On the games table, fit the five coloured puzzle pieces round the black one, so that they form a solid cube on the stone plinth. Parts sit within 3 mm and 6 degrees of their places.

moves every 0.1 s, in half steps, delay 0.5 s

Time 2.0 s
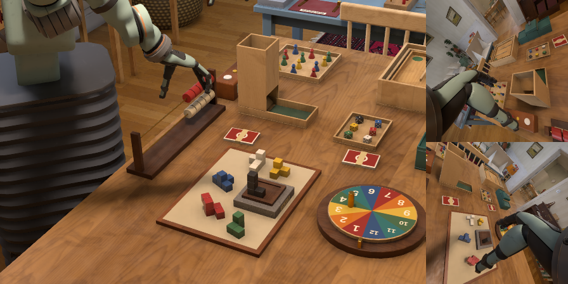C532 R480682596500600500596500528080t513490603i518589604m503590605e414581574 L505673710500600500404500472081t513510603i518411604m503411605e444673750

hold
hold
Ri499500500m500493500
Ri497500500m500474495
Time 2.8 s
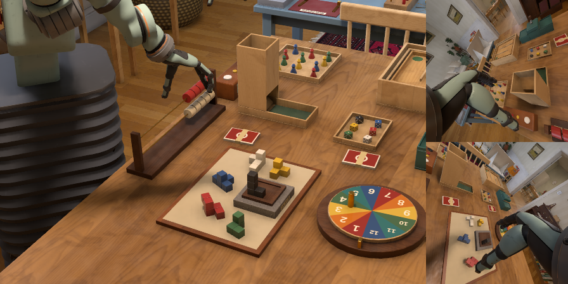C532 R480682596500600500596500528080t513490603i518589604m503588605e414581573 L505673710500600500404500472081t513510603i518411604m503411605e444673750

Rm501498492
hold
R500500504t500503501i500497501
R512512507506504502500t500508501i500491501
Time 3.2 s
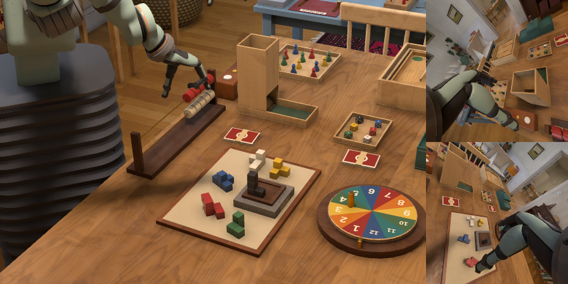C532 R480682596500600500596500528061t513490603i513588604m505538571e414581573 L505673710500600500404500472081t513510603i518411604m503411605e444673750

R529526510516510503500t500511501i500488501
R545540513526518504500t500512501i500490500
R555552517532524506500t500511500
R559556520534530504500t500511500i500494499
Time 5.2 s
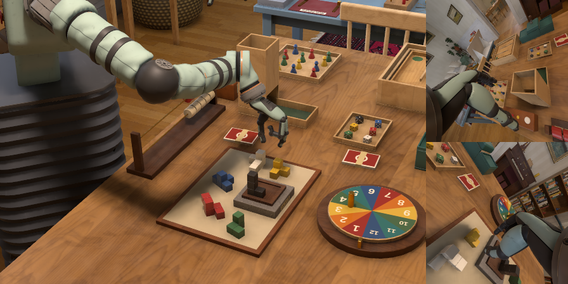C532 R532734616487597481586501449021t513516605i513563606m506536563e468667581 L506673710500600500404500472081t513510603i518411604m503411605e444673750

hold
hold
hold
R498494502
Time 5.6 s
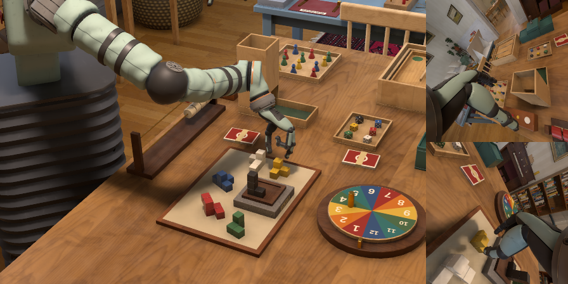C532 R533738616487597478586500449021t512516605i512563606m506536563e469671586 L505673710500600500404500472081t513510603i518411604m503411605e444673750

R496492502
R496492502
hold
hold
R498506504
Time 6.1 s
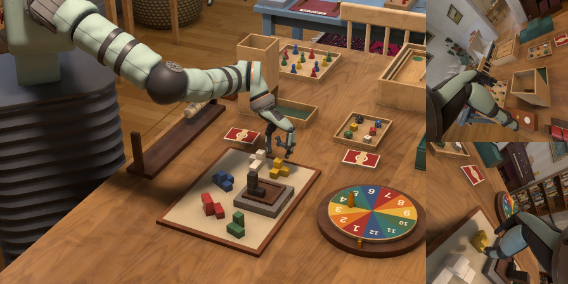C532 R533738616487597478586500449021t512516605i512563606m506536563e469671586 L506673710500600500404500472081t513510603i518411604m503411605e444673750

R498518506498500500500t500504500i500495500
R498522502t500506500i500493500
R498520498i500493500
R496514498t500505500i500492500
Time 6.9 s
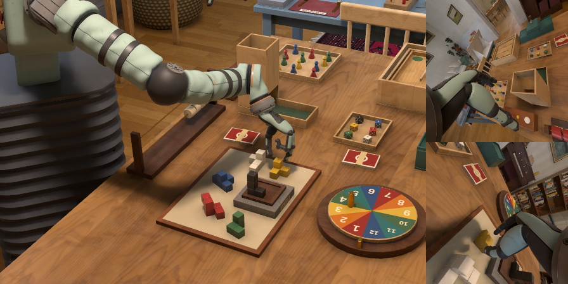C532 R533743616487596477586500449014t513520605i513557606m506536563e469673588 L506673710500600500404500472081t513510603i518411604m503411605e444673750

Rt501512496i502486495m500500497
Rt502517494i503482493
Rm500500497
Rt502517495m500500497
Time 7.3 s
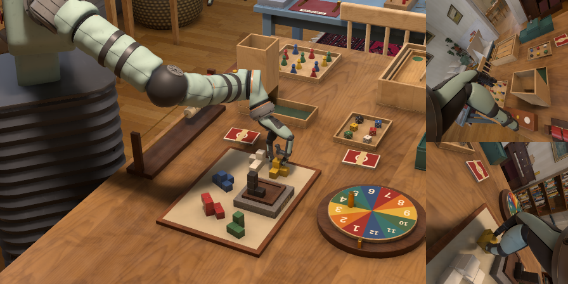C532 R533744616487597477586500449008t512523605i513552607m506536563e469674588 L505673710500600500404500472081t513510603i518411604m503411605e444673750

hold
R498494502m500500497
R498482502
R496466498
R485452481m500500498
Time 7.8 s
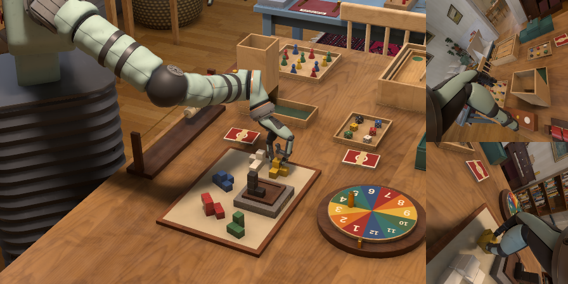C532 R533744616487597477586500449007t513524604i513550606m506537559e469674588 L506673710500600500404500472081t513510603i518411604m503411605e444673750

R474446462
R464446442e478454435
R458452430500498500500m500500498
R458474434
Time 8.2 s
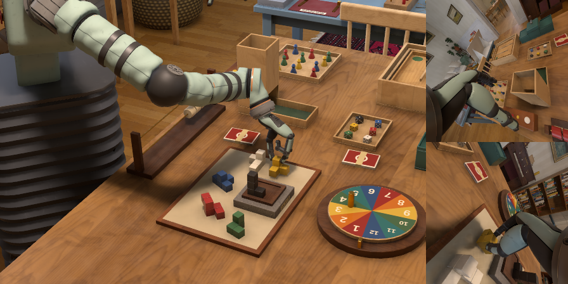C532 R533741616487597477586500449007t513524604i513550606m506537556e469672587 L506673710500600500404500472081t513510603i518411604m503411605e444673750

R467498448
R480516471m500501499
R494526492
R498516500
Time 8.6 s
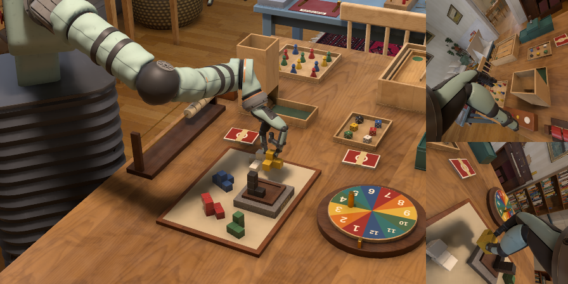C532 R526730604488597477587499450007t513524604i513550606m506537554e463663572 L506673710500600500404500472081t513510603i518411604m503411605e444673750

R498504502
hold
R496496500
hold
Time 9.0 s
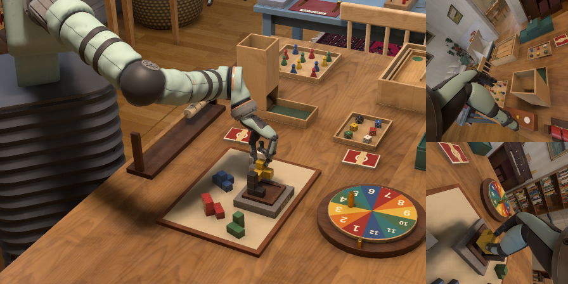C532 R522734597487597477587500450007t513524604i513550606m506538553e459662568 L506673710500600500404500472081t513510603i518411604m503411605e444673750

hold
R498496500498500500500
R498498498496502498500
R496502496496502498500
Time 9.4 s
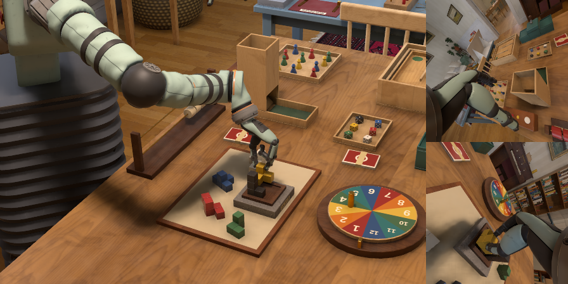C532 R522734597487597477587500450007t513524604i513550606m506538553e459662568 L506673710500600500404500472081t513510603i518411604m503411605e444673750

R496502494
R496500494
R496500494
R498500496
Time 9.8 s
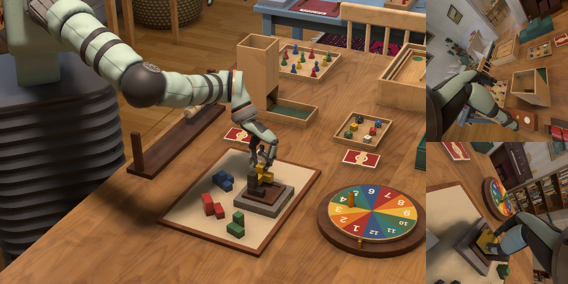C532 R522735596488596476586499450007t513524604i513550606m506538553e459662568 L506673710500600500404500472081t513510603i518411604m503411605e444673750

R498502498
R498502500
R498502502
R496502502
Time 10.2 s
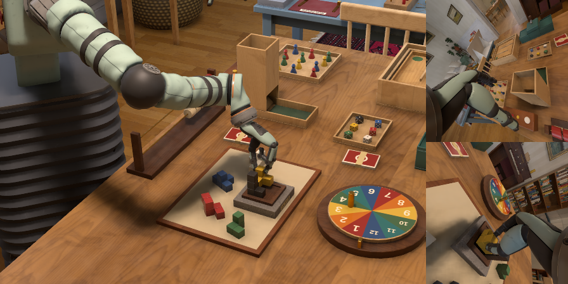C532 R521736595488596475586498449007t513524604i513550606m506538553e459663568 L506673710500600500404500472081t513510603i518411604m503411605e444673750

R494502502
R494500504
hold
hold
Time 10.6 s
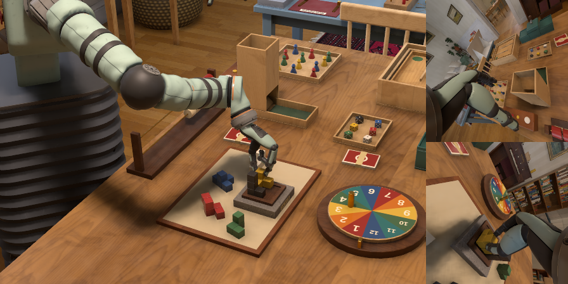C532 R521737594488596475586498449007t513524604i513550606m506538553e459663568 L506673710500600500404500472081t513510603i518411604m503411605e444673750

hold
R498498500t501509498i502491498
Rt501500500i500499500
R498498502t500499500i500501500
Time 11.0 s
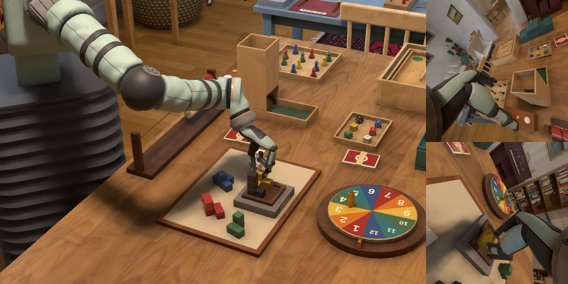C532 R521738595488596475586498449007t513524604i513550606m506538553e458664568 L506673710500600500404500472081t513510603i518411604m503411605e444673750

Rt500498500i500501499
Rt500498500i500502500
R498492500t500497500i500502500
R498480502t500493500i500509500m500499504
R496468506t500499500i500504500m500499503
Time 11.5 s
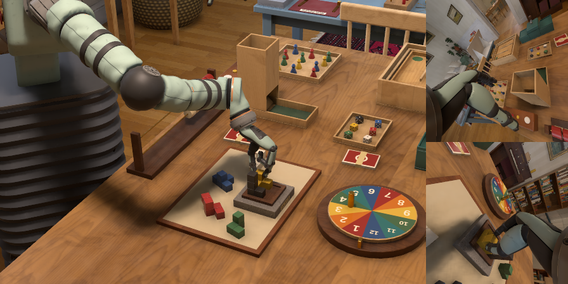C532 R521738595488596475586498449010t513522605i513552606m506538553e459664568 L505673710500600500404500472081t513510603i518411604m503411605e444673750

R489464511498502500500t500495500i500507500m499499507
R479466513492504504500i500505500
R471478516481508513500t500498500m500500505
R465492518471514520500m500500502
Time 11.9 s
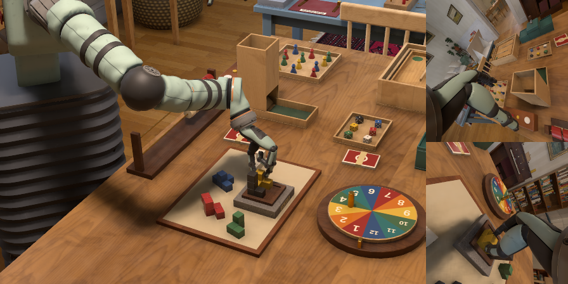C532 R521737595488596475586498449014t513519605i513555606m506537553e459663568 L506673710500600500404500472081t513510603i518411604m503411605e444673750

R465498518466524526500m500500502e540526558
R465500518471532524500e542520562
R463498516498530500500e511506517
R459498511526526474500
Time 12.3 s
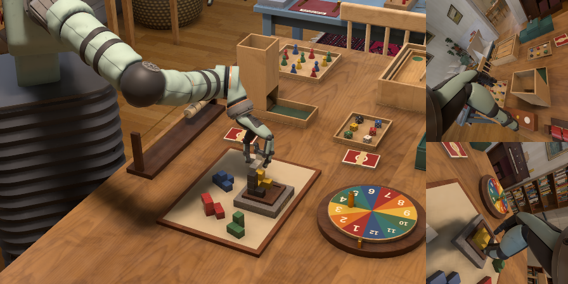C532 R517731597482593469585498447021t513515605i513562606m505536560e460662569 L505673710500600500404500472081t513510603i518411604m503411605e444673750

R452500507540522461500
R452502507539518457500
R456506509534514460500
R463514510526510468500
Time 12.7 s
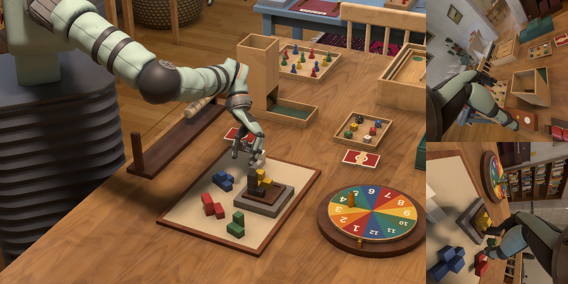C532 R508731601467588465571498429022t513515605i513563606m505536562e466666577 L506673710500600500404500472081t513510603i518411604m503411605e444673750

R476524507517506481500
R490528503507502492500
R496518500502502496500
hold
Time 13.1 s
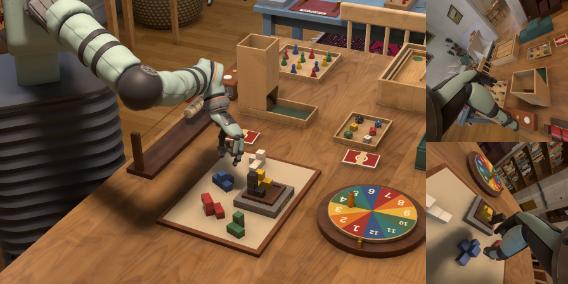C532 R499733603494600494561499421022t513515605i513563606m505536562e455663565 L505673710500600500404500472081t513510603i518411604m503411605e444673750

hold
hold
R498506502
R498516502t500503500i500495500
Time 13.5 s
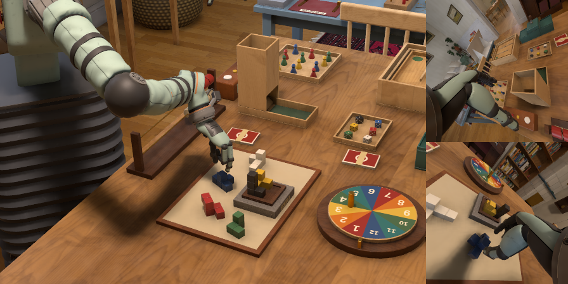C532 R497738604500600500559500419022t513515605i513563606m505536562e451665563 L506673710500600500404500472081t513510603i518411604m503411605e444673750

R498520500t500505500i500493500
R496518500t500505500
R496514500500500500500t500505500i500493499
R498508502t500504500i500493500
R498502502t500504500i500494500
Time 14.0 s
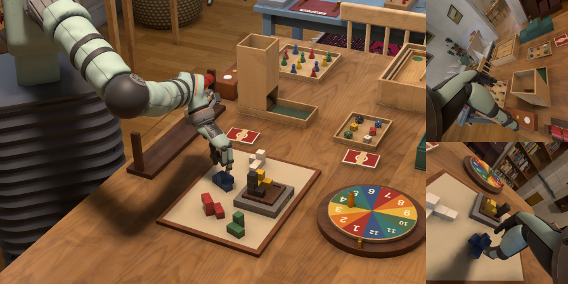C532 R497740604500600500559499419021t513516605i513562606m505536562e451667563 L505673710500600500404500472081t513510603i518411604m503411605e444673750

Rt499504500i500494500
Rt500501500i500497499
Rt500506498i501492497m500500499
Rt501513496i502487495m500500497
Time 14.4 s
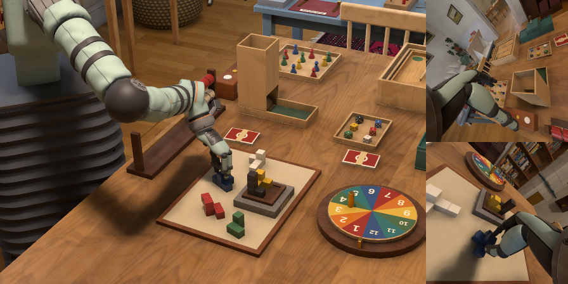C532 R497744604500600500559500419011t513522605i513554606m505536562e451669564 L506673710500600500404500472081t513510603i518411604m503411605e444673750

Rt502517495i503484494
Rt502517495m500500497
Ri503484494m500500497
R498494502
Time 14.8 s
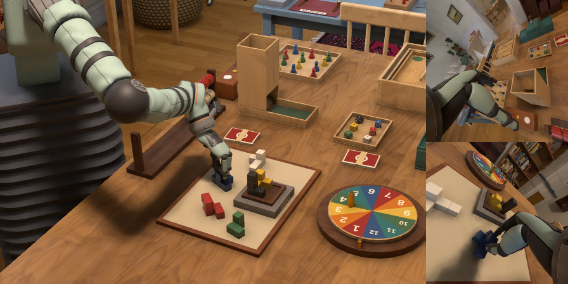C532 R497745604500600500559500419009t513522605i513551606m505536562e450669564 L505673710500600500404500472081t513510603i518411604m503411605e444673750

R498480502m500500497
R498464500
R498454500502496498500
R498448500506488494500m500500498
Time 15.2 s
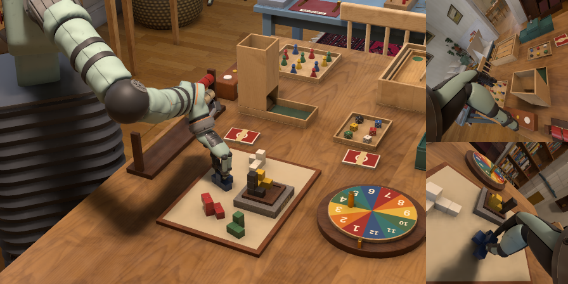C532 R497745604500600500559500419007t513523604i514550605m505537559e450669564 L506673710500600500404500472081t513510603i518411604m503411605e444673750

R496446498513476485500
R496448496521464479500
R498450494525456478500m500501498
R502448494529450478500
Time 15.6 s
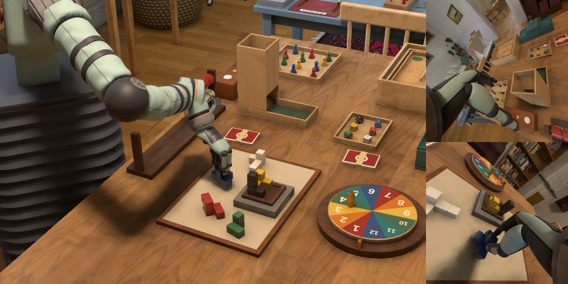C532 R497738604501600500560500420007t513523604i514550605m505537556e450665562 L506673710500600500404500472081t513510603i518411604m503411605e444673750

R513454489531444480500
R525462482529442484500
R533474476524440493500
R540482473520436497500t503517495
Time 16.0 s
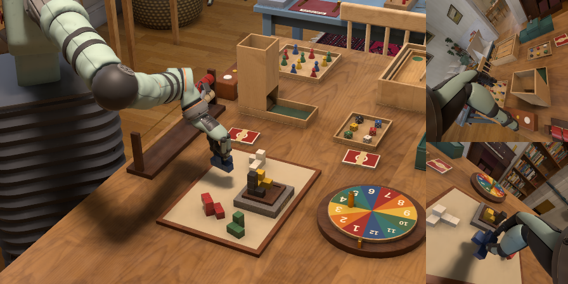C532 R497729604511599513575500434007t513523604i514550605m505537554e443649553 L506673710500600500404500472081t513510603i518411604m503411605e444673750

R542486471512436499500
R544490471502436498500e535504514
R547490475494438496500
R541494477486438497500
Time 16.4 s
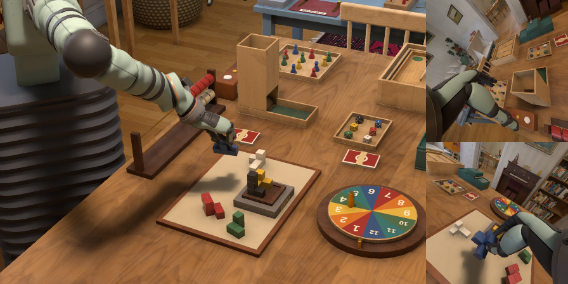C532 R501720602512591539596500471008t513523604i514550605m505538553e436631550 L505673710500600500404500472081t513510603i518411604m503411605e444673750

R539494480477440491500
R539496480475444486500
R537498482473446480500
R537500482472448476500
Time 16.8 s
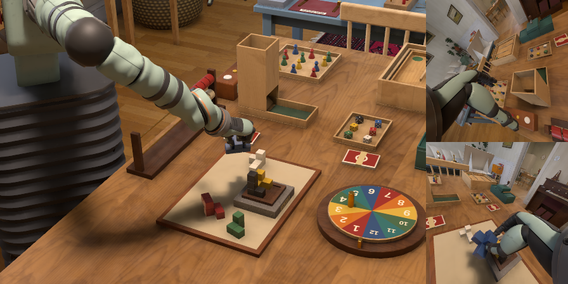C532 R511718596491589545598499520007t513523604i514550605m505538553e442632553 L506673710500600500404500472081t513510603i518411604m503411605e444673750

R535504482476452475500
R529512482480460475500
R515526489487472481500
R504538498493484488500
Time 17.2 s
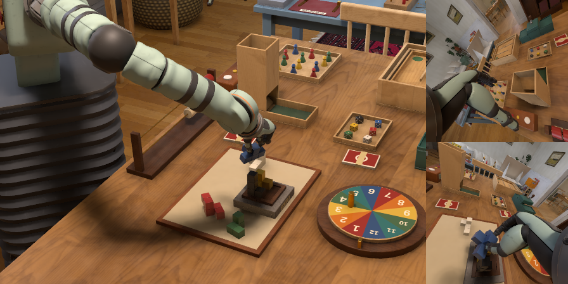C532 R521718589484597519575499566007t514524604i514550605m505538553e451637557 L506673710500600500404500472081t513510603i518411604m503411605e444673750

R498540502496494494500
R496534502
R496518502
hold
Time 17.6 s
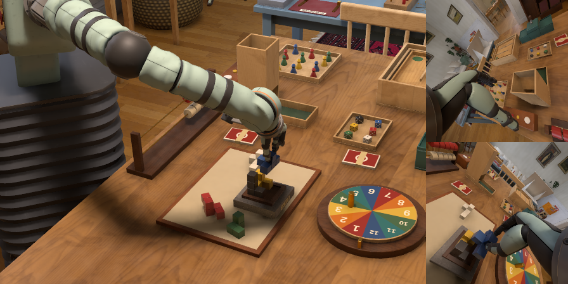C532 R528722585498600502552499586007t514524604i514550605m505538553e456643561 L506673710500600500404500472081t513510603i518411604m503411605e444673750

R496496502
hold
hold
R498496502
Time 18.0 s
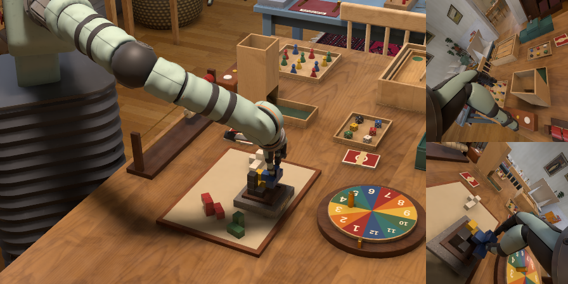C532 R529730585500600500549500587007t514524604i514550605m505538553e457648562 L506673710500600500404500472081t513510603i518411604m503411605e444673750

R496498502500502500500
R494500504500504498500t503517494i501485494
R494502506498506496500
R492504506
R494504504500500500500
R496504502
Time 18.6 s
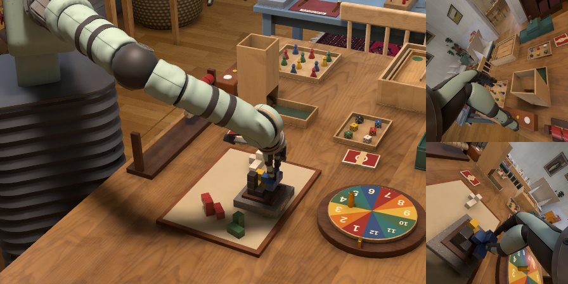C532 R529730585500600500549500587007t514524604i514550605m505538553e457648562 L506673710500600500404500472081t513510603i518411604m503411605e444673750

R498504500
R498504500t500515495i503484494
R496504502
R494506504
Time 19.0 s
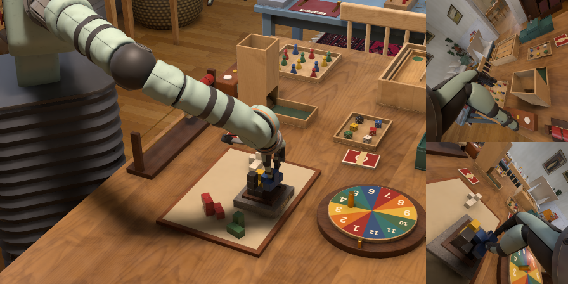C532 R528732586502600499552500585007t515524604i513550605m505538552e456649562 L505673710500600500404500472081t513510603i518411604m503411605e444673750

R494508504
R498494500
hold
hold
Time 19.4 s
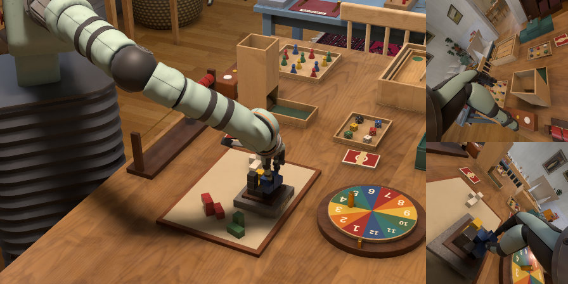C532 R528734586501600500552500586007t515524604i513550605m505538552e456650562 L506673710500600500404500472081t513510603i518411604m503411605e444673750

hold
hold
hold
R498494502
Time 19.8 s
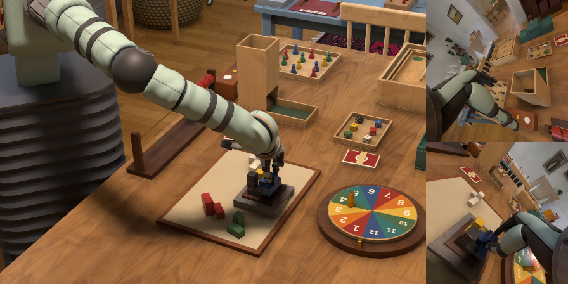C532 R528734586501600500552500586007t514524604i514550605m505538552e456650562 L506673710500600500404500472081t513510603i518411604m503411605e444673750

R498490502
R498490502
R496490502
R496490500
R498492500
hold
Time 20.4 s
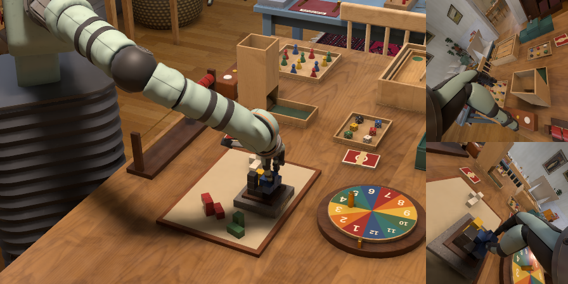C532 R528733586501600500552500586007t514524604i514550605m505538552e456649562 L506673710500600500404500472081t513510603i518411604m503411605e444673750

hold
hold
R496498500500498496500
R494500500499494490500
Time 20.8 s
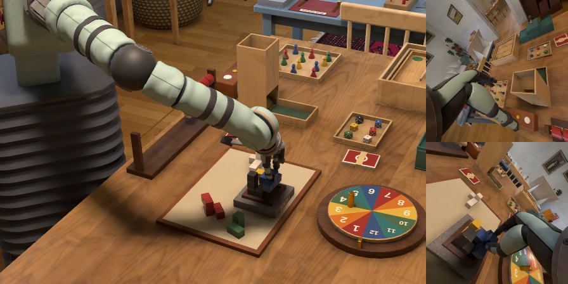C532 R528732586501600500552500586007t514524604i514550605m505538552e456649562 L506673710500600500404500472081t513510603i518411604m503411605e444673750

R494500502499492490500
R494502502500494492500
R496504502500496494500
R496504502
R496504502
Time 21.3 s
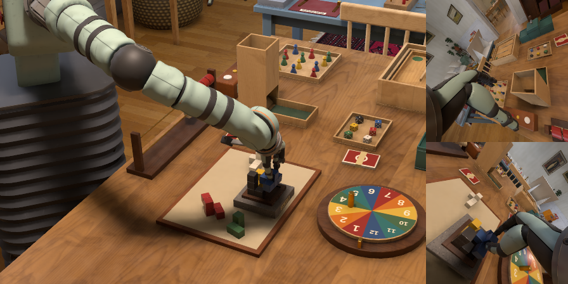C532 R528733585505600500550498587007t514524604i514550605m505538552e455649561 L506673710500600500404500472081t513510603i518411604m503411605e444673750

R496506502
R496506502
R494504502
R496502502
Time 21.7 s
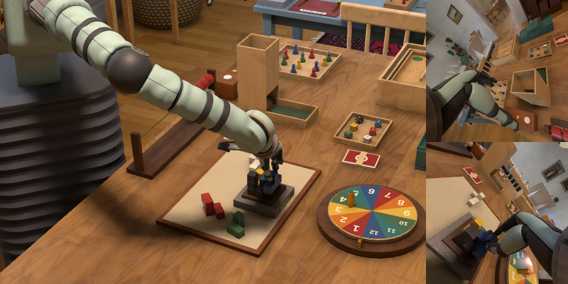C532 R527734586509600499547496588007t514524604i514550605m505538552e454650561 L506673710500600500404500472081t513510603i518411604m503411605e444673750

R498502502t500516496
R498504502
R496504502
R496502500
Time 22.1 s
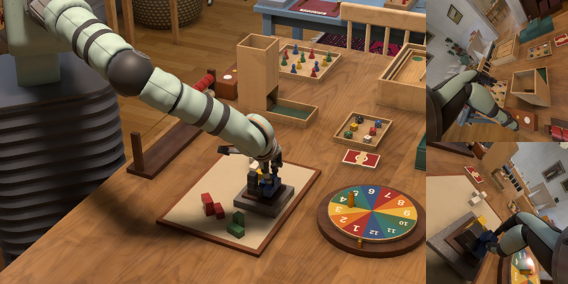C532 R527736586509600500547496588007t514524604i514550605m505538552e455652561 L506673710500600500404500472081t513510603i518411604m503411605e444673750

R498502500
hold
hold
Rt501512496i502488496
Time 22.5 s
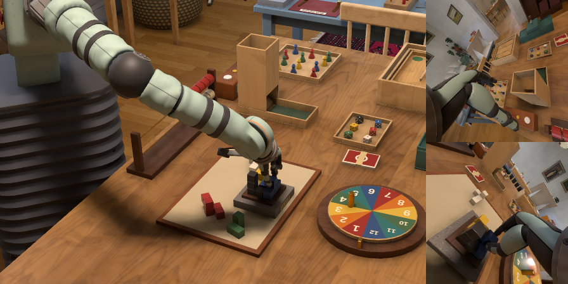C532 R527738586509600500547496588007t514524605i514550605m505538552e455653561 L506673710500600500404500472081t513510603i518411604m503411605e444673750

R498502502t500504499i500496499
Rt500499500i500501500
R498500502t500499500i500502500
R498496502t500499500i500502500
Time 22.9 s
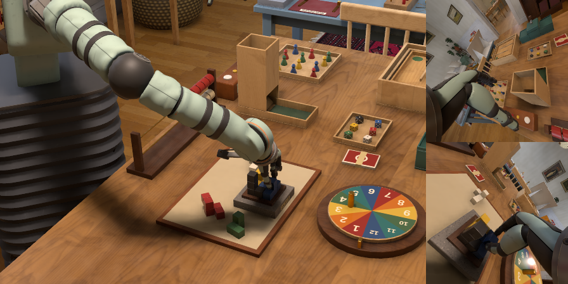C532 R527738586509600500547496588008t514523605i514550605m505538552e455653561 L505673710500600500404500472081t513510603i518411604m503411605e444673750

R498490500t500498500i500502500
R498476500t500495500i500507500m500500501
R494460502500502500500t500498500i500504500m500500502
R478444499500508500500t499494500i499508500m500500505
R459438492500516500500t499497500i499507500m500500505
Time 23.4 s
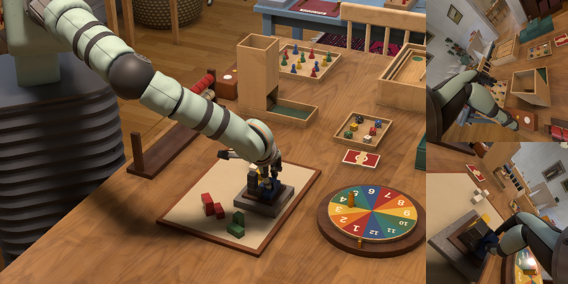C532 R527739586509600500547496588011t514521605i514552605m505538552e455654562 L506673710500600500404500472081t513510603i518411604m503411605e444673750

R425458483500534504500m500500505
R398482478502548506500m500500505
R415494483502540504500m500499504
R445498489502526504500
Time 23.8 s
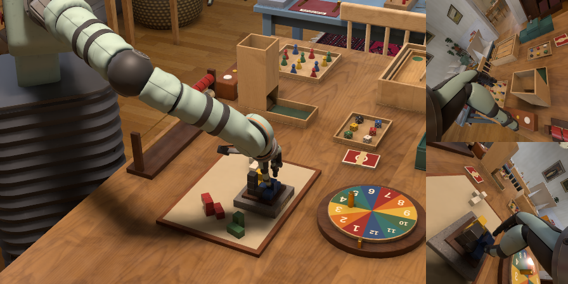C532 R526733586509600499548496588016t514518605i514557606m505538554e452647558 L506673710500600500404500472081t513510603i518411604m503411605e444673750

R463500492502522504500
R466498494502520502500
R464498494502520502500
R461498492502520502500
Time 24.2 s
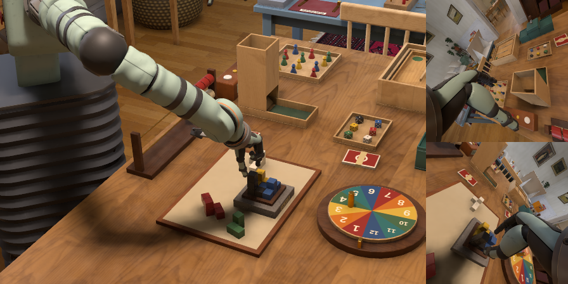C532 R509726582506600497570497571022t513515605i513563606m505537560e440631552 L505673710500600500404500472081t513510603i518411604m503411605e444673750

R457506493502522502500
R451524489502530504500
R451538487502536504500e463536482
R465542492502528502500e471548484
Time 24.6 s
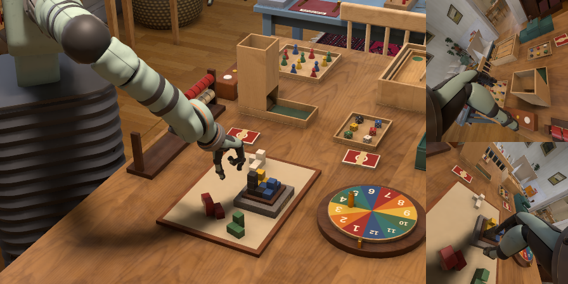C532 R500726580504600498583498556022t513515605i513564606m505536562e436627551 L506673710500600500404500472081t513510603i518411604m503411605e444673750

R484544495500516500500
R496530500500506500500
R498508502500502500500
R498496502
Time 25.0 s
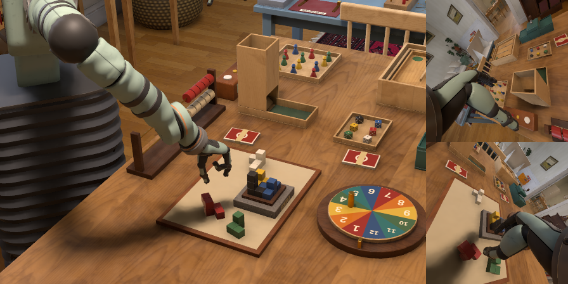C532 R492730578501600499592499540022t513515605i513564606m505536562e429630548 L505673710500600500404500472081t513510603i518411604m503411605e444673750

hold
hold
hold
hold
